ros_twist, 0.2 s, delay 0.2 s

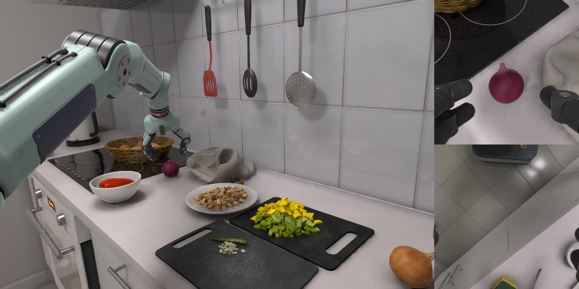R 530 34 239, 0 0 -100, 0 100 0, 152, tips 0 -92 177, 15 90 178, -15 90 178. L 118 1077 107, -6 51 -86, 99 17 3, 78, tips 0 51 177, 15 -49 178, -15 -50 178. Camera 373 46 389, -8 97 -25, 100 6 -6

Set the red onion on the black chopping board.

right_twist: {linear: {x: 0.000, y: 0.000, z: 0.000}, angular: {x: 0.00, y: 0.00, z: 0.00}}
right_gripper: {position: 0.152}
right_thumb: {thumb_x: 0.000, thumb_y: 0.000, thumb_z: 0.000}
right_index: {index_x: 0.000, index_y: 0.000, index_z: 0.000}
right_middle: {middle_x: 0.000, middle_y: 0.000, middle_z: 0.000}
left_twist: {linear: {x: -0.003, y: 0.038, z: -0.087}, angular: {x: 0.00, y: 0.00, z: 0.00}}
left_gripper: {position: 0.075}
left_thumb: {thumb_x: 0.000, thumb_y: 0.022, thumb_z: 0.005}
left_index: {index_x: 0.000, index_y: -0.018, index_z: 0.005}
left_middle: {middle_x: 0.000, middle_y: -0.016, middle_z: 0.005}
